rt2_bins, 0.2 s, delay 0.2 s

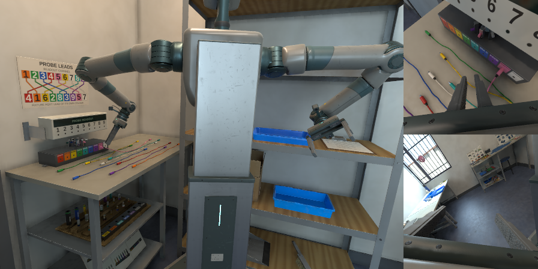R -118 -427 1048, -89 31 -33, 45 66 -60, 128. L 449 616 892, -23 45 -86, 89 45 0, 19. Base. Camera -889 128 1235, 98 -7 -20, -6 -100 4

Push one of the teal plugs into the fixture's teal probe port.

0 128 128 128 128 128 128 0 120 124 125 128 128 156 216 128 128 128
